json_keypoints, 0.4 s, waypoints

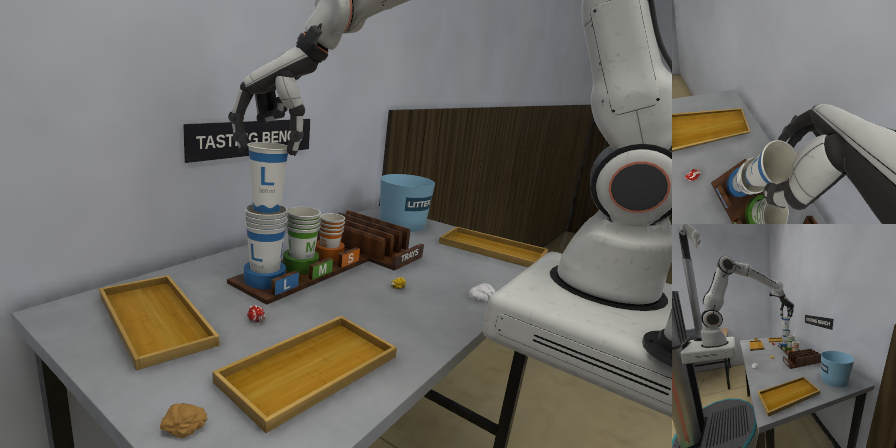R 678 196 1120, -2 -2 -100, 90 43 -2, 80, tips 22 16 177, 34 116 178, 9 118 178, -14 59 86, -30 57 78. Base. Camera -41 828 1271, 61 -73 -31, -75 -65 7
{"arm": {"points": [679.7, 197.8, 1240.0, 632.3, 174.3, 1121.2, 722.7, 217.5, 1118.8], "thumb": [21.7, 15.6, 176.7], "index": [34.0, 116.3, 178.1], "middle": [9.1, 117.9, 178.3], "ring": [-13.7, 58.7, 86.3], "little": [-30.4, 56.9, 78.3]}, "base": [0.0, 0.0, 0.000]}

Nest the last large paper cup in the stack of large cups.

{"arm": {"points": [682.2, 199.8, 1162.4, 640.4, 177.4, 1044.1, 717.4, 214.2, 1040.8], "thumb": [21.7, 18.9, 176.7], "index": [34.0, 115.1, 178.1], "middle": [9.1, 116.0, 178.1], "ring": [-13.9, 59.0, 86.2], "little": [-29.9, 56.9, 78.2]}, "base": [0.1, 0.2, 0.000]}
